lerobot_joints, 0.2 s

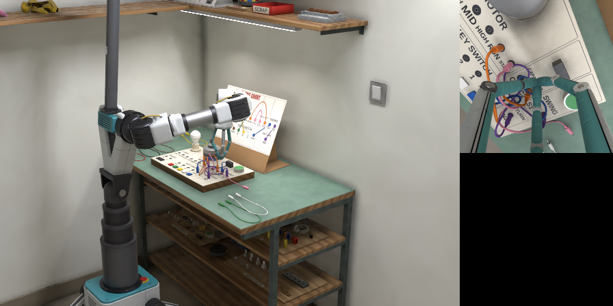R joints 110 29 -108 87 -72 83 -66, 541 -53 912, -9 0 -100, 52 -86 -5, 0, tips 0 -4 200, 4 3 200, -4 4 200. Torso joints 282. Base. Camera -1109 -2290 1935, 57 75 -34, 79 -61 0
{"j1.pos": 110.2, "j2.pos": 28.9, "j3.pos": -107.5, "j4.pos": 87.4, "j5.pos": -72.4, "j6.pos": 83.5, "j7.pos": -66.4, "grip.pos": 0, "thumb_x.pos": 0.0, "thumb_y.pos": -3.7, "thumb_z.pos": 200.1, "index_x.pos": 4.4, "index_y.pos": 3.2, "index_z.pos": 200.4, "middle_x.pos": -4.1, "middle_y.pos": 3.7, "middle_z.pos": 200.3, "t1.pos": 281.8, "forward.pos": 0.0, "left.pos": 0.0, "turn_left.pos": 0.0}

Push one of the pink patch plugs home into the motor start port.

{"j1.pos": 110.2, "j2.pos": 28.9, "j3.pos": -107.5, "j4.pos": 87.4, "j5.pos": -72.3, "j6.pos": 83.5, "j7.pos": -66.4, "grip.pos": 0, "thumb_x.pos": 0.0, "thumb_y.pos": 0.9, "thumb_z.pos": 198.2, "index_x.pos": -1.9, "index_y.pos": -0.7, "index_z.pos": 197.3, "middle_x.pos": 2.2, "middle_y.pos": -1.3, "middle_z.pos": 197.3, "t1.pos": 281.7, "forward.pos": -0.1, "left.pos": 0.0, "turn_left.pos": 0.0}
